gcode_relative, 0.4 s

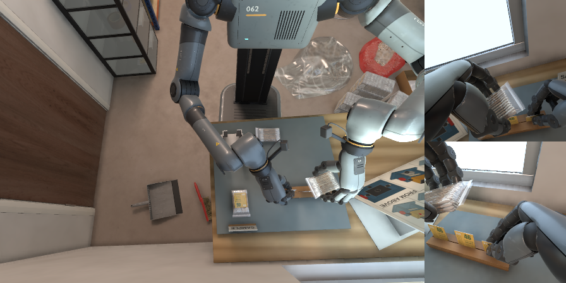R 608 79 64, -7 61 -79, 99 11 0, 0, tips 17 39 124, 24 53 125, 6 55 125, -13 40 67. L 599 147 157, 11 -31 -95, -94 -33 0, 48, tips 17 -12 124, 26 -77 124, 6 -76 125, -15 -75 121. Base. Camera 713 -107 786, -34 -9 -94, -8 99 -7

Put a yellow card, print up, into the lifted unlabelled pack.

T1 G91 G1 X-0.2 Y-13.7 Z33.1 A-1.2 B4.0 C-3.7 S0.0
T1 M100 (thumb) 1.8 12.9 -5.9
T1 M100 (index) -1.0 -8.5 -4.2
T1 M100 (middle) 0.0 -8.4 -5.1
T1 M100 (ring) 0.0 -0.4 -4.6
T2 G91 G1 X0.0 Y0.0 Z0.0 A0.0 B0.0 C0.0 S32.9
